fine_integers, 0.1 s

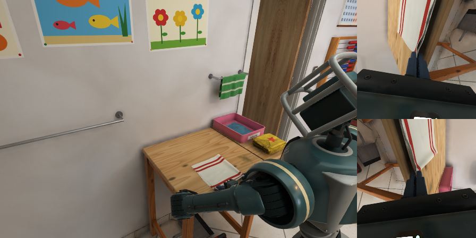R 362 -98 25, 89 0 -46, 46 1 89, 3. L 366 92 24, 89 0 -46, -46 -1 -89, 3. Base. Camera -165 665 762, 77 -47 -43, -52 -85 1
36151,-9791,2538,15454,15613,9346,261,36599,9201,2357,-15569,15480,-9470,265,0,0,0

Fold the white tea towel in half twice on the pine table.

37602,-9774,4460,16225,16449,8525,5,38028,9211,4348,-16386,16284,-8682,49,-2,3,1
